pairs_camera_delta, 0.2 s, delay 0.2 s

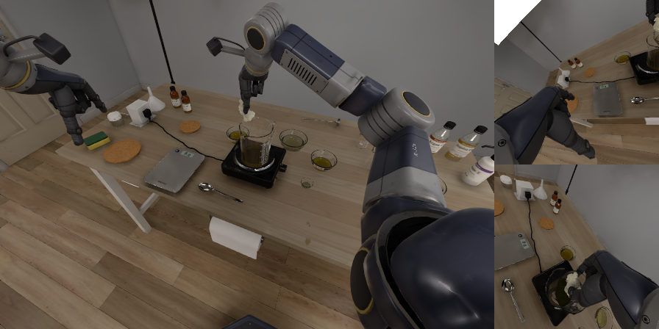R -7 -174 603, -7 78 63, -13 -63 77, 10, tips 15 31 124, 15 68 125, 6 45 62, -10 42 56, -22 42 51. L -343 -93 438, 1 68 73, 7 73 -68, 72, tips 15 12 123, 15 -106 124, 6 -44 74, -10 -40 66, -21 -39 60. Camera 630, 0 -69 -72

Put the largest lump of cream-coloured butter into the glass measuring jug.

R: position x=+31 y=+3 z=+3 rotation rx=-0.7 ry=+0.7 rz=-0.9 grip=-10 thumb thumb_x=+0 thumb_y=+7 thumb_z=-2 index index_x=+1 index_y=-7 index_z=-2 middle middle_x=+0 middle_y=+0 middle_z=+0 ring ring_x=+0 ring_y=+0 ring_z=+0 little little_x=+1 little_y=+0 little_z=+1 | L: position x=+0 y=+0 z=+0 thumb thumb_x=+0 thumb_y=+0 thumb_z=+0 index index_x=+0 index_y=+0 index_z=+0 middle middle_x=+0 middle_y=+0 middle_z=+1 ring ring_x=+0 ring_y=-1 ring_z=+0 little little_x=-1 little_y=+0 little_z=+0
